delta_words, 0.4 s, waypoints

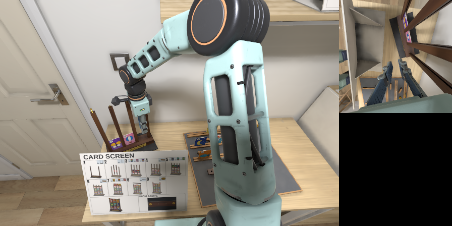R -119 573 466, 0 100 1, -42 0 91, 22. Base. Camera 830, 0 72 69, 100 0 0

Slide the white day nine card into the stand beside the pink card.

R right 141 down 34 away 15 cw 6 B500500500
